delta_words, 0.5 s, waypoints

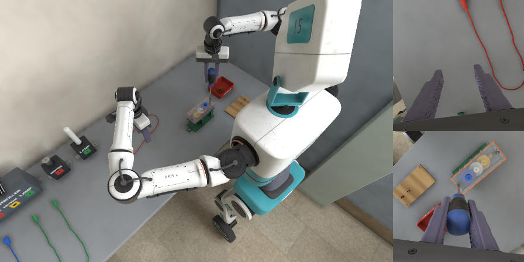R 56 744 741, 1 100 1, -100 1 7, 29. L -241 823 491, 0 100 0, -67 0 74, 54. Base. Camera 1006, -1 85 53, 100 2 0

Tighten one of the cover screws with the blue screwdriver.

R down 7 near 1 cw 44 close 29 L right 0 B500500500
